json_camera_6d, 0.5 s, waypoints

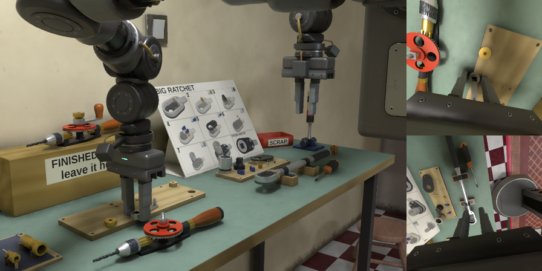R 241 -62 1007, 0 98 21, 75 14 -64, 22. L -125 142 808, 0 98 20, -77 -13 62, 33. Camera 1033, 0 -98 -20
{"right": {"position": [0.241, -0.062, 1.007], "rotation": [0.657, -0.155, 0.738, 0.754, 0.139, -0.642], "gripper": 0.022}, "left": {"position": [-0.125, 0.142, 0.808], "rotation": [-0.637, 0.155, -0.755, -0.771, -0.126, 0.625], "gripper": 0.033}}

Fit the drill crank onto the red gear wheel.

{"right": {"position": [0.241, -0.062, 1.007], "rotation": [0.657, -0.155, 0.738, 0.754, 0.139, -0.642], "gripper": 0.022}, "left": {"position": [-0.125, 0.136, 0.807], "rotation": [-0.637, 0.155, -0.755, -0.771, -0.126, 0.624], "gripper": 0.012}}
